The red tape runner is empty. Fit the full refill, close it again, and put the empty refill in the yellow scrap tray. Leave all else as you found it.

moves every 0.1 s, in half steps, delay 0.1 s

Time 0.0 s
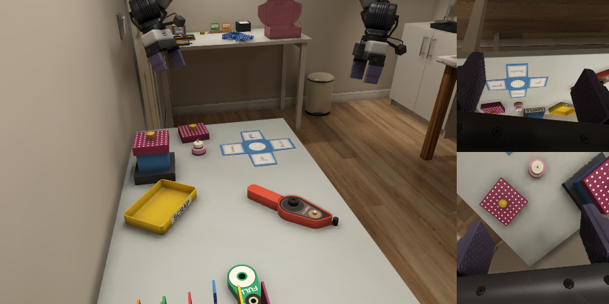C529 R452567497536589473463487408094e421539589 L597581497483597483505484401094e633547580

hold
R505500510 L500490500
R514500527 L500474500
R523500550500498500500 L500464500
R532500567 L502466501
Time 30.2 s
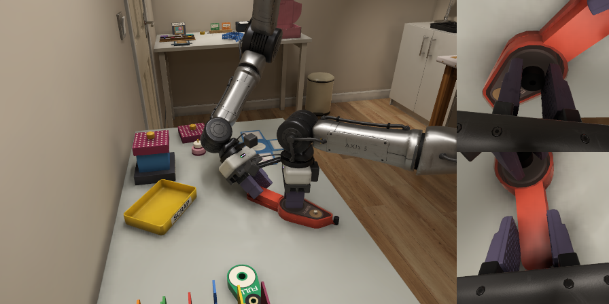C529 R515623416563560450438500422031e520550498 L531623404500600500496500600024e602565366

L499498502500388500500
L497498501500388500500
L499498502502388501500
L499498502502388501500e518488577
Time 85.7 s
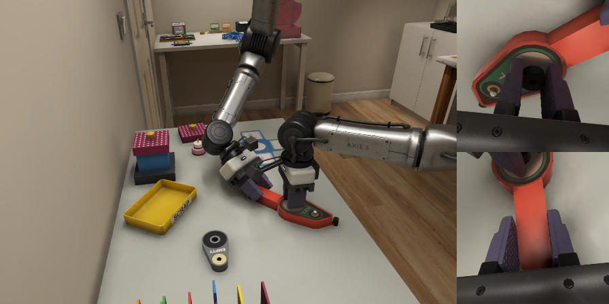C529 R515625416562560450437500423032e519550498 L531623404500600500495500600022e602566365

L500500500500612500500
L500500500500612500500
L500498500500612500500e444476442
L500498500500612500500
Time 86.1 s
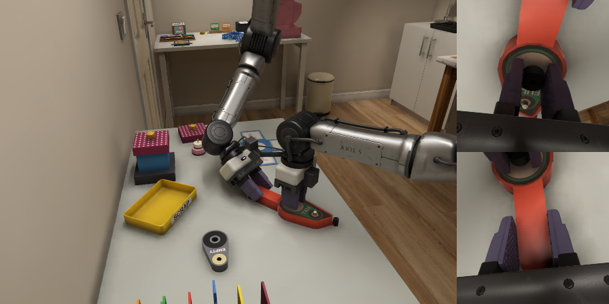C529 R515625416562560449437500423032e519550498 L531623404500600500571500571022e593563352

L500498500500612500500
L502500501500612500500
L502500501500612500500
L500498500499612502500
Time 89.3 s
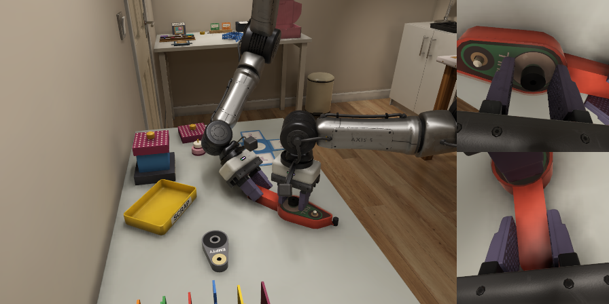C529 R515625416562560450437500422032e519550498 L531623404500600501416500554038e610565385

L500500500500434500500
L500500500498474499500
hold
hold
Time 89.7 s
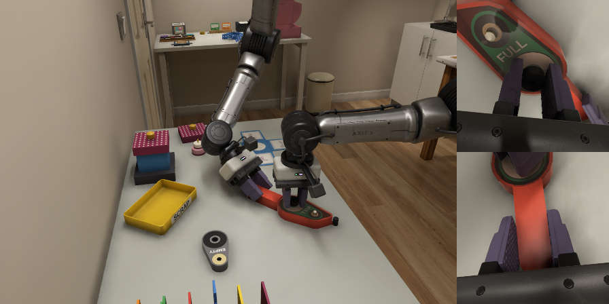C529 R515625416562560450437500422032e519550498 L531623404500600500400500495023e611562396

L500500500500502500500
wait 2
L500498500500546500500e497510458
L500498500500592500500
L499498497500612500500
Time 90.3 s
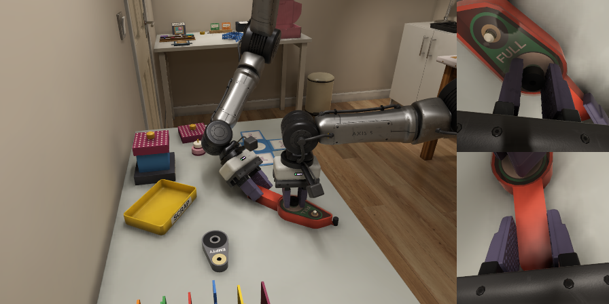C529 R515625416562560450437500422032e519550498 L531623404500600500400500508023e611563393

L499500502500612500500
L499500502500612500500e476508417
L499498502500612500500
L500498500500612500500
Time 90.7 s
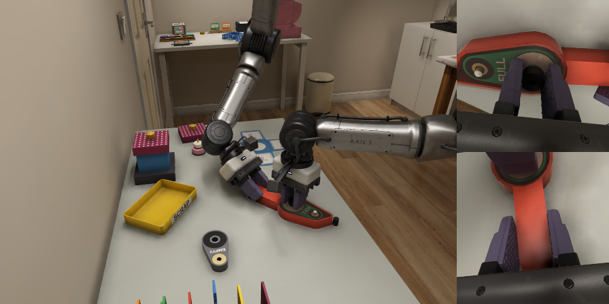C529 R515625416562560450437500422032e519550498 L531623404500600500438500578023e607566376

L502500501500612500500
L500500500502612501500
L500498500500612500500e454488429
L500498500500612500500
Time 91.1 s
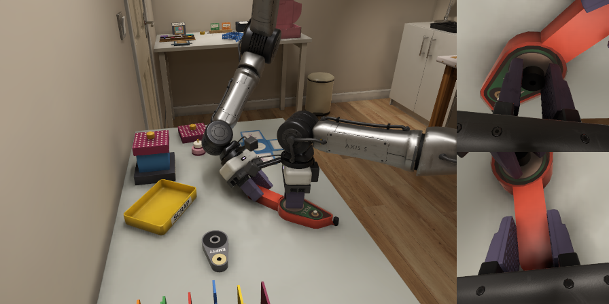C529 R515625416562560450437500422032e519550498 L531623404500600500506500600023e600565361

L500498500500612500500
L500500500500612500500
L500498500500612500500
L500498500499612502500
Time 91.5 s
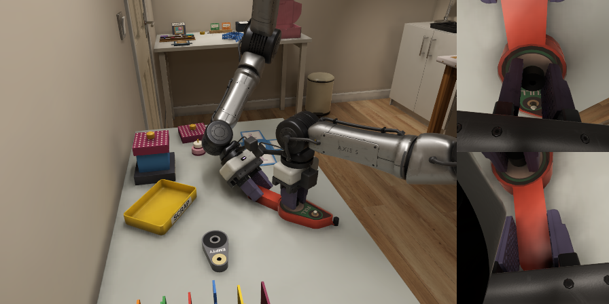C529 R515625416562560449437500423032e519550498 L531623404500600500583500555023e590561349

L500498500499612502500
L500498500500612500500e434462462
L500498500500612500500
L500500500500612500500
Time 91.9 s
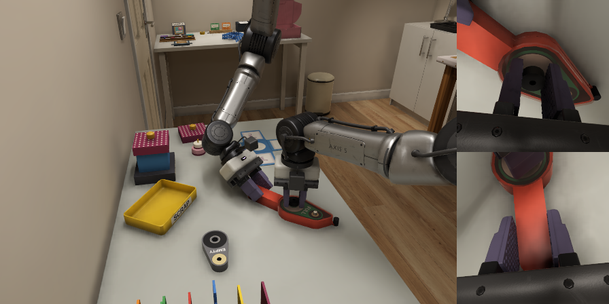C529 R515625416562560449437500423032e519550498 L532623404500600500597500475023e577555340

L499500502502612501500
L499498502500612500500
L499500502500604500515
L499500502500570500500
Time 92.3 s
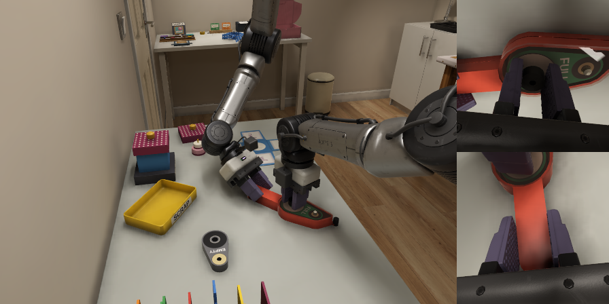C529 R515625416562560449437500423032e519550498 L532623404500600500556500417023e564546335

L499498502500522500500
L500498500500462500500
L500500500500414500500
L502502501500390500500
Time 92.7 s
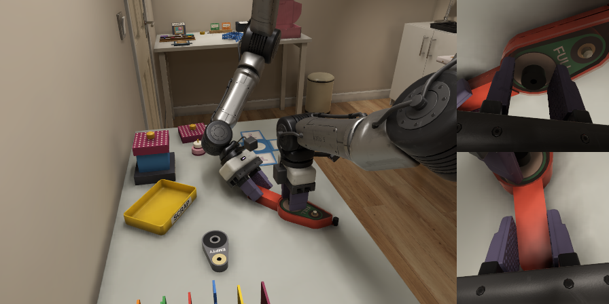C529 R515625416562560450437500422032e519550498 L531623404500600500529500404038e561544335

L500500500500386500500
L500500500500388500500
L500500500499388502500
L500500500499388502500
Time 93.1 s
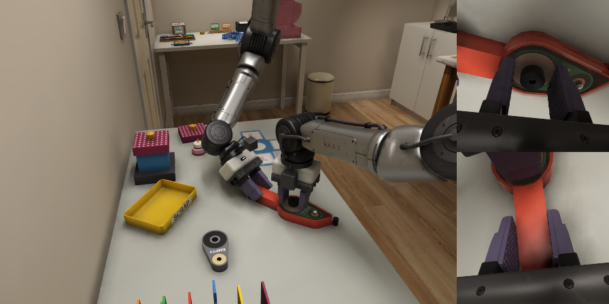C529 R515625416562560450437500422032e519550498 L531623404501600500590500456038e574553338

L500500500500386500500
L500502500500386500500e553528540
L500502500500388500500
L498500499500388500500
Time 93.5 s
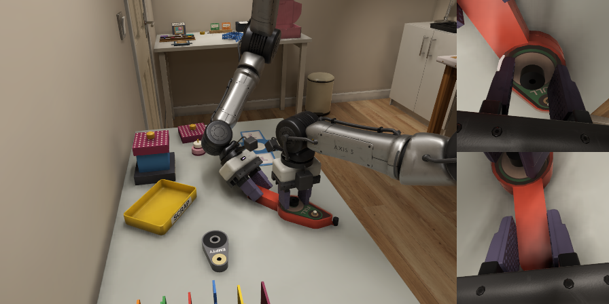C529 R515625416562560450437500422032e519550498 L531623404500600500593500538038e587560346

L500500500500388500500
L500500500500388500500
L500500500500388500500
L499500502500388500500e541510563
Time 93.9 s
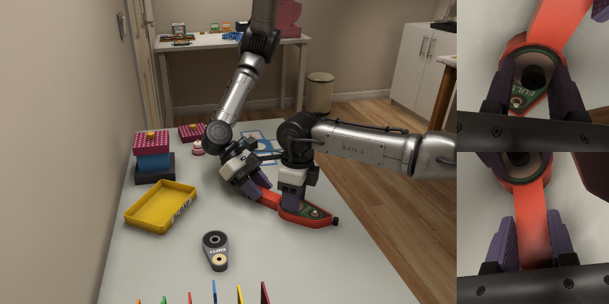C529 R515625416562560450437500422032e519550498 L531623404500600500544500590038e598564358

L500500500500388500500
L500500500500388500500
L502500501500388500500
L500500500498388499500e525494574
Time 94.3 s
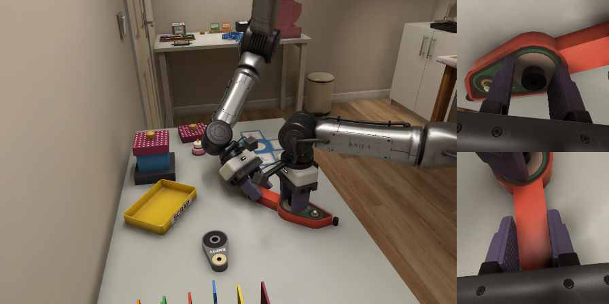C529 R515625416562560450437500422032e519550498 L531623403500600501463500593038e606566373

L500500500498386499462
L500500500500388500500
L502500501500396500500e513484574
L500498500499434502500
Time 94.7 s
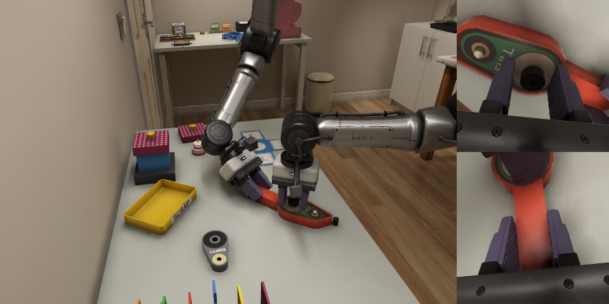C529 R515625416562560450437500422032e519550498 L532623404500600501403500525035e611564390

L498498499499476502500
hold
L498500499500500500500
hold
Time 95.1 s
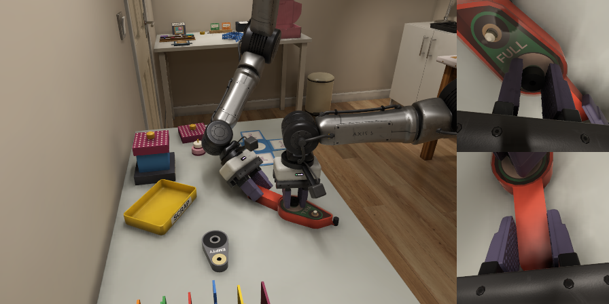C529 R515625416562560450437500422032e519550498 L532623404500600500400500496024e612562395

hold
L499498502499546502500
L499498502499594502500
L498498499500612500500e484516415
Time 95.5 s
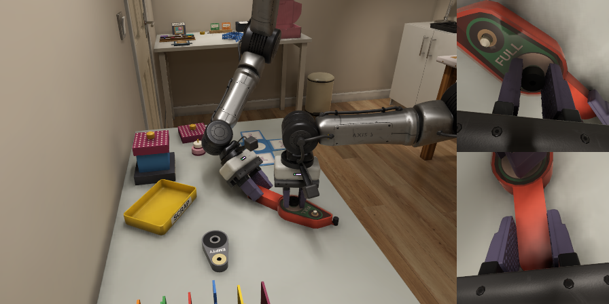C529 R515625416562560450437500422032e519550498 L531623404500600500402500518024e611563393

L500498500500612500500
L500500500500614500500
L502500501500612500500
L500498500500612500500e467500421
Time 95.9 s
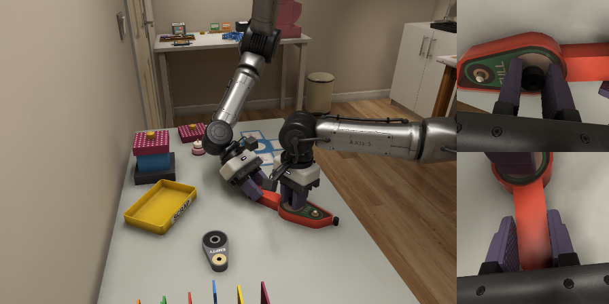C529 R515625416562560450437500422032e519550498 L531623404500600500448500585024e607566376

L500498500500612500500
L500498500502614501500
L502500501502614501500
L500500500500614500500
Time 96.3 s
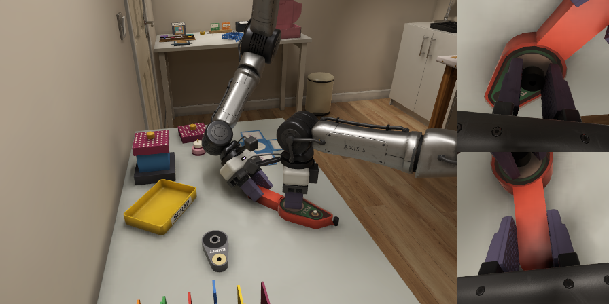C529 R515625416562560450437500423032e519550498 L531623404500600500517500598024e600565361

L500498500500612500500e448480440
L500498500500612500500
L500498500499612502500
L500498500499612502500
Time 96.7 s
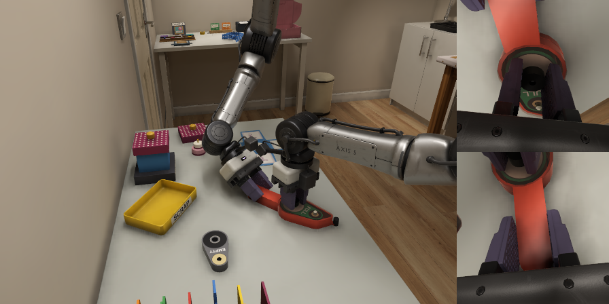C529 R515625416562560449437500423032e519550498 L531623404500600500585500553024e589561348

L500498500500614500500
L500500500500614500500
L501500503500610500500
R500500500500500500500 L500500500500472500500
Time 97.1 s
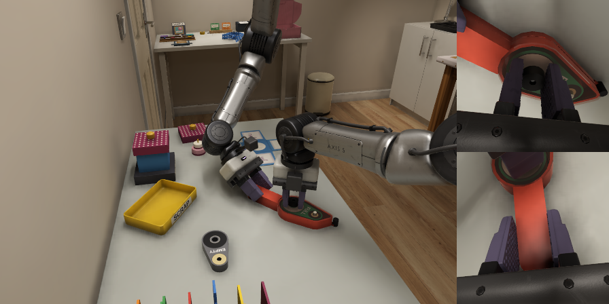C529 R515625416562560449436500423032e519550498 L531623403500600500597500474022e577555340

hold
L506500501
hold
hold
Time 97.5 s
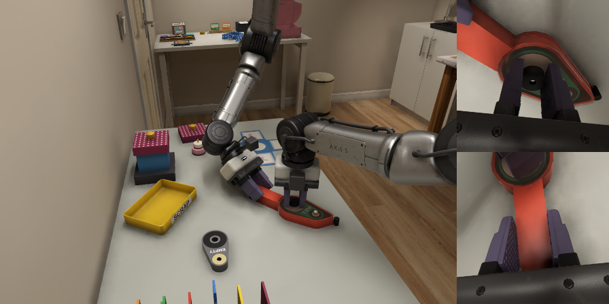C529 R515625416562560449437500422032e519550498 L532623404500600500599500485022e579556341

hold
L500500500500530500500
R500500500 L500500500500564500500
L500500500500580500500
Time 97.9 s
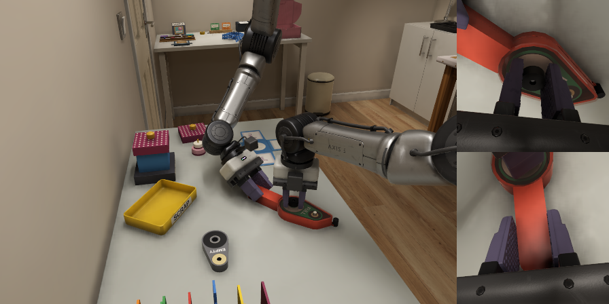C529 R515625416561560449436500423032e519550498 L531623403500600500598500478022e578555340

L502500501500578500521
L500500500500554500500
R500500500500496500519 L500498500500528500500
hold
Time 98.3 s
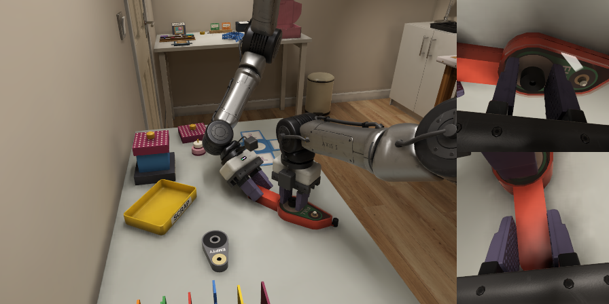C529 R515625416561560449436500423032e519550498 L531624403500600500574500432035e570551337

hold
hold
hold
R500498500
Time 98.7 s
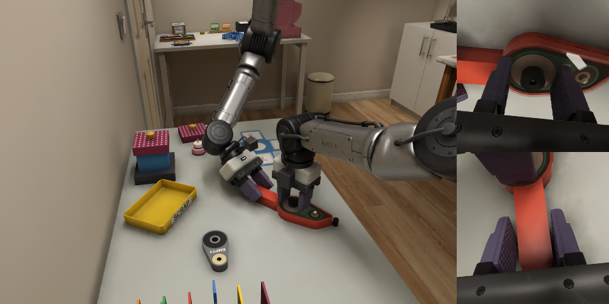C529 R515625416562560449436500423043e519550498 L532623404500600500572500430044e570550337

hold
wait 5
L499500497
hold
hold
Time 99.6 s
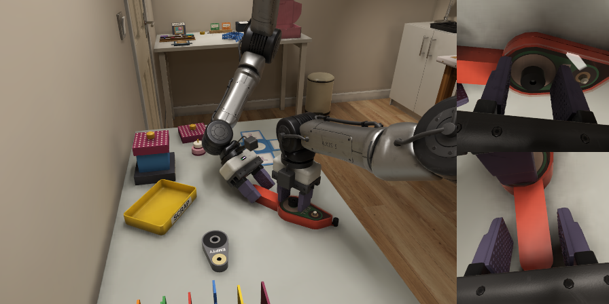C529 R515625416562560449436500423051e519550498 L531623403500600500572500431044e570550337

hold
R500492500 L500486500
R500480500 L500472500501500503500
R500468500 L497466501507500516500
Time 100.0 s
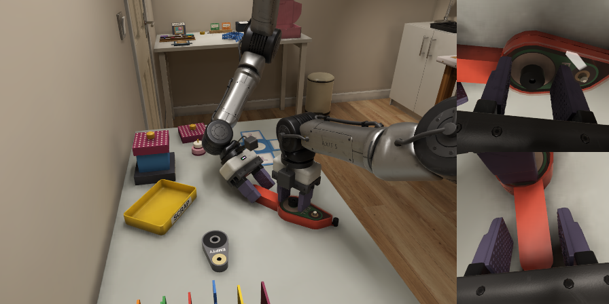C529 R515624416562560449436500423051e519550498 L531623403500600500572500431044e569550336

R497462498500502500524 L497466501511500532500
R487460480500510500500 L500456496520500555500
R473464460498520499500 L502444489528500573500
R460476435497530498500 L513438480531500580500
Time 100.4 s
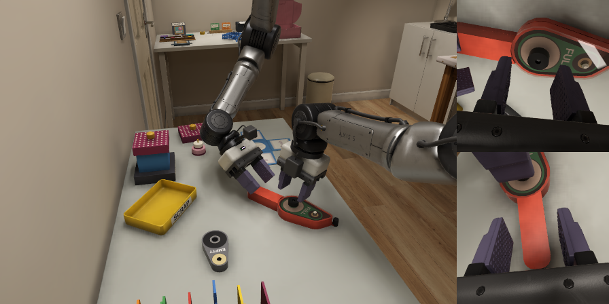C529 R514618415561560448435500424051e519548501 L531615403483598505571516431044e576549328

R449490426498536499500 L522436476529500579500e662512454
R445498422498538499500 L529444476525500567500e659510474
R443498420498540499500 L529454476517500548500e626500486
R439498420498540499500 L520466479510500530500e577494489
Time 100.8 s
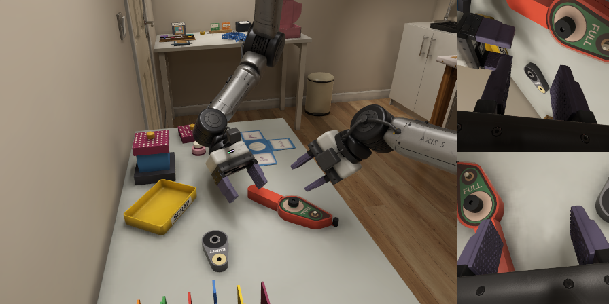C529 R505613401548559435420500440075e521553494 L534602399434571523548564439044e605550318

R439498420498540499500 L514478485
R444500428497538501500 L509488494
R449500434497534501500 L504496498
R464512452500524500500
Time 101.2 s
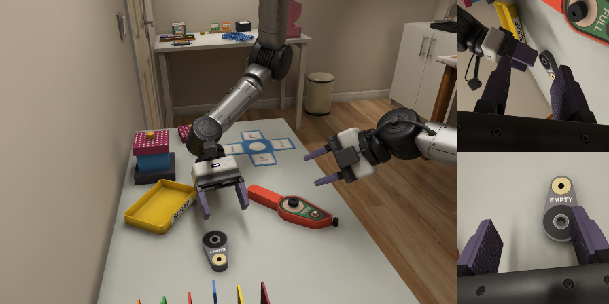C529 R493613384528557423406500466075e525559481 L538596396423557527535575443044e616549316

R477520472500516500500
R490522489
R498516499
hold
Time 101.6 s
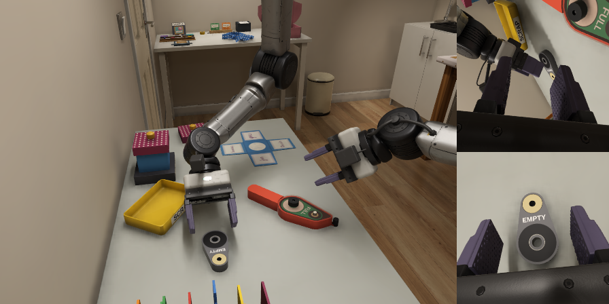C529 R486616375515557419402500481075e526562473 L538596395423557527535575443044e616549316

hold
hold
R503516499
R503532499
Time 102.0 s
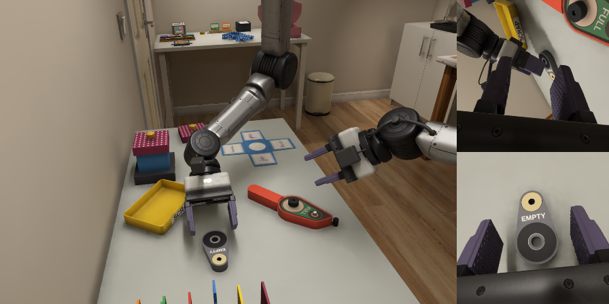C529 R486617375515557419402500481075e526562473 L538596396423557527535575443044e616549316

R503534499
R500526500
R500514500
hold
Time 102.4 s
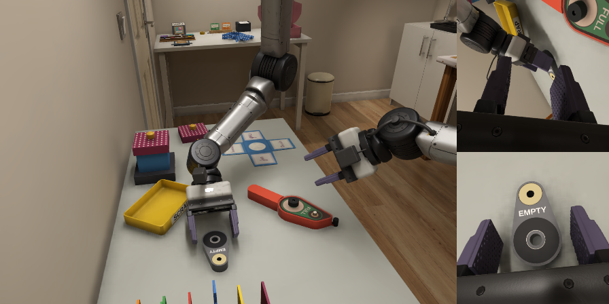C529 R487623375515557419402500481075e526563471 L538596396423557527535575443044e616549316

hold
R500500500500500500460
R500502500500500500460
R500502500500500500460
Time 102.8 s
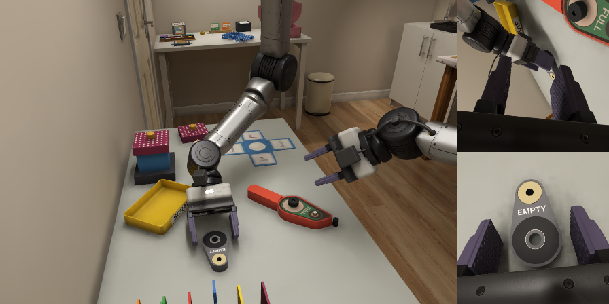C529 R487624375515557419402500481075e526563470 L538596396423557527535575443044e616549316

hold
R500500500500500500460
R500500500500500500460
R500500500500500500490
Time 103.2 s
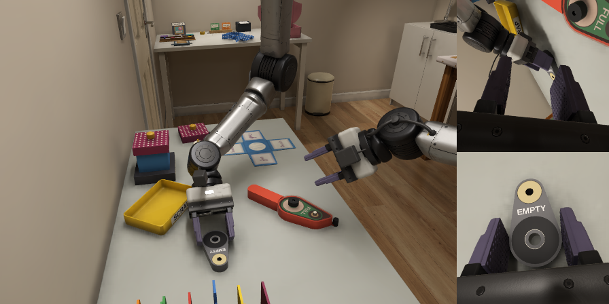C529 R487624375515557419402500481055e526563470 L538596396423557527535575443044e616549316

R500500500500500500490
R500500500500500500490
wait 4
R500486500
R498472503
R487462513500508500500
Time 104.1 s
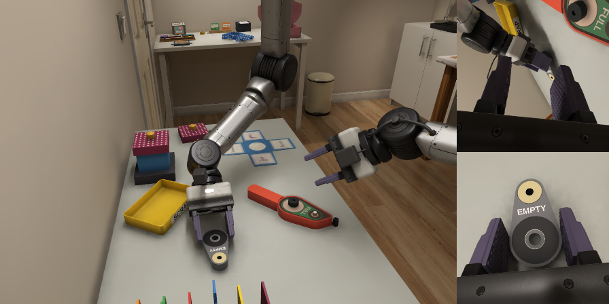C529 R487622375515557419402500481055e526563471 L538596395423557527535575443044e616549316

R472460527500518500500
R455468547500530500500
R440478564500540500500
R434484572500546500500
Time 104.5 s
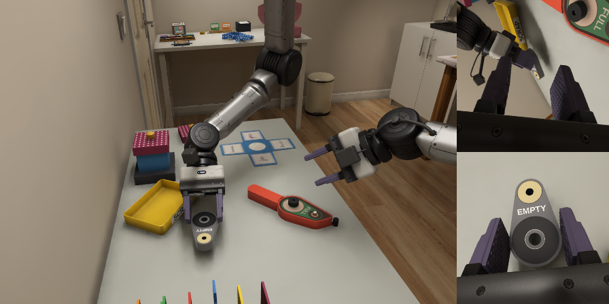C529 R479615383502557418400500498055e529561476 L538596395423557527535575443044e616549316

R431484575500548500500
R431484575500548500500
R431484575499546502500
R435486571499544502500
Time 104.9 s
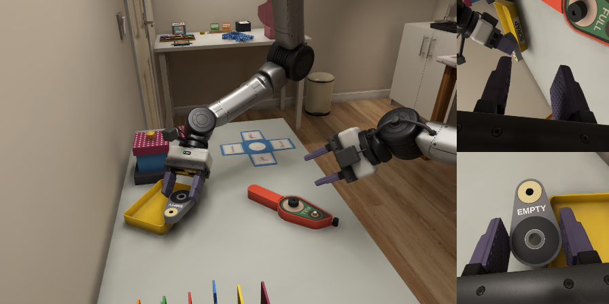C529 R464611398474557422405501532055e538558480 L538596396423557527535575443044e616549316

R443488561500538500500
R458492545500528500500
R471494532500520500500
R485496517500512500500
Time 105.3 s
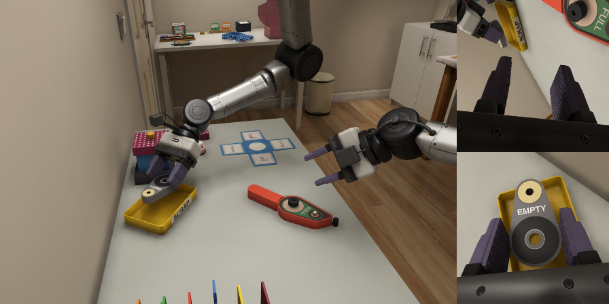C529 R454609410456557430416500554055e543558478 L538596396423557527535575443044e616549316

hold
R500500500
hold
R500504500
R498520496500494500500
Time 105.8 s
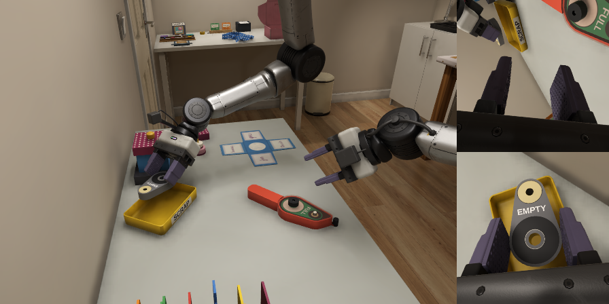C529 R452609412453557432418500557055e544558477 L538596396423557527535575443044e616549316

R495538492500492500500
R495548497502494501500
R499550497
R500544500
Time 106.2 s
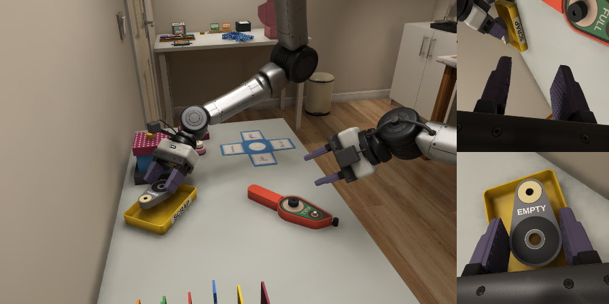C529 R452616411456557430416500554055e539559478 L538596396423557527535575443044e616549316

R500536500500500500510
R500520500
R500508500
hold
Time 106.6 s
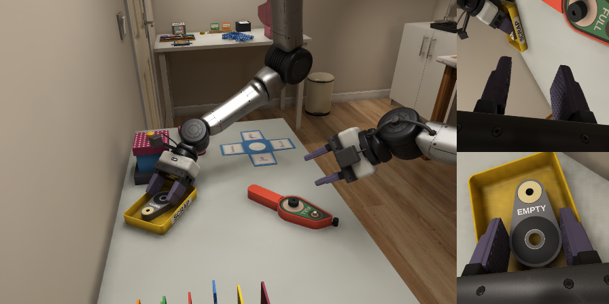C529 R452623411456557430416500554055e536559478 L538596396423557527535575443044e616549316

hold
hold
hold
hold
R502490501
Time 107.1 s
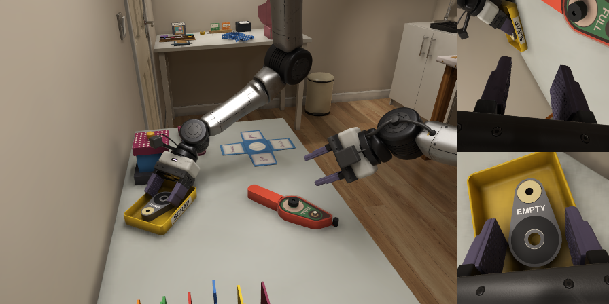C529 R452623411456557430416500553065e536560478 L538596396423557527535575443044e616549316

R502478501
R500464500
R500452500500500500530
R505436508
